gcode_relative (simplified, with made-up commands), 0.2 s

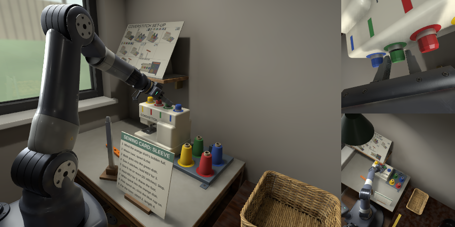R 621 76 262, 72 -33 -61, 41 91 -1, 35. Base. Camera -62 -491 520, 73 59 -33, 64 -77 4

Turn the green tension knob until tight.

G91 G1 X0.0 Y-0.2 Z0.5 A-0.9 B-3.3 C1.0 S35.1
